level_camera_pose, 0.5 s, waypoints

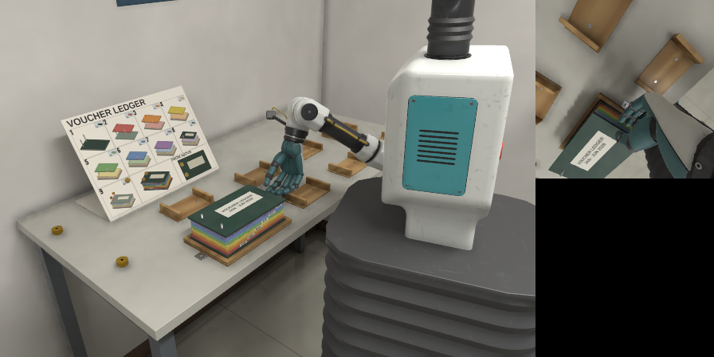R -8 568 1072, -58 48 -65, 32 88 36, 16, tips 15 31 124, 21 62 126, 4 62 126, -13 63 121, -27 65 109. Base. Camera 651, -1 45 89, 100 2 0
R498642518442548435532588536016t500500500i500500500m500500500r500500500l500500500 B500500500

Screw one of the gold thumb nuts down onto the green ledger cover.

R489631525445550433506582556016t500499500
